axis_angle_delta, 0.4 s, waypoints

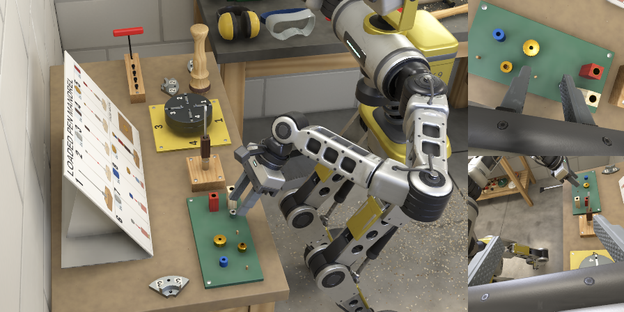R 419 -126 391, -14 83 -54, 99 9 -11, 110. L 480 273 96, 49 1 -87, 3 -100 0, 37. Base. Camera 819 1247 1146, -24 -71 -66, -96 29 3

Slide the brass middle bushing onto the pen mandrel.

left position: 0.7 6.1 -0.8; rotation: 0.03 0.03 1.00 2.5; gripper: 3.6
base: 0.0 0.0 0.0
